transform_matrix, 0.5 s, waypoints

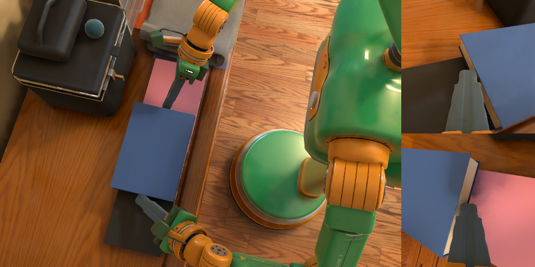R 413 40 70, 29 56 -77, 18 -83 -53, 0. L 412 262 69, 75 -36 -56, -29 -93 21, 0. Camera 277 305 879, 6 -26 -96, -97 -22 0
right matrix: 0.940 0.181 0.291 0.413 -0.016 -0.826 0.564 0.040 0.342 -0.534 -0.773 0.070; gripper: 0.000
left matrix: 0.598 -0.294 0.745 0.412 -0.006 -0.932 -0.363 0.262 0.801 0.213 -0.559 0.069; gripper: 0.000

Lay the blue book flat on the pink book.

right matrix: 0.941 0.183 0.285 0.413 -0.016 -0.817 0.577 -0.046 0.338 -0.547 -0.765 0.070
left matrix: 0.597 -0.318 0.737 0.413 -0.006 -0.920 -0.392 0.163 0.802 0.230 -0.551 0.069
